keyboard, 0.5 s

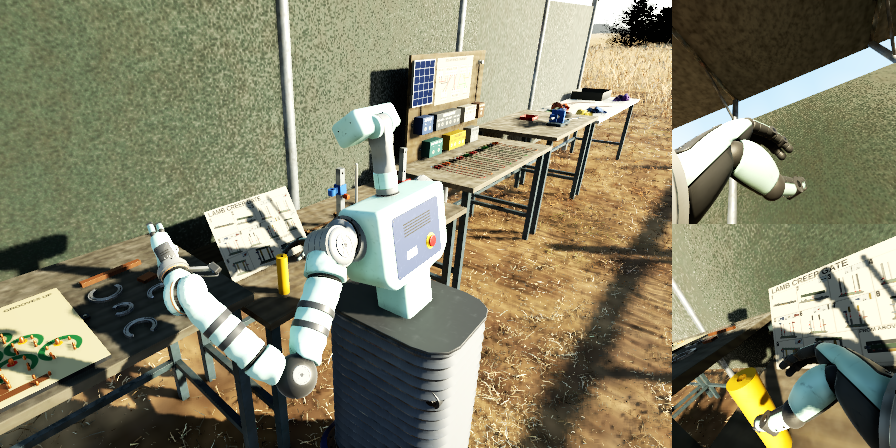R -177 745 1377, -62 42 -66, -73 0 69, 62, tips 12 2 105, 20 77 106, 6 76 105. L -421 428 892, -41 22 88, 41 91 -3, 33, tips 13 -17 104, 20 -62 105, 6 -62 105. Base. Camera 883, -1 41 91, 100 2 0

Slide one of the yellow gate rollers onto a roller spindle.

R> a25 f17 s28
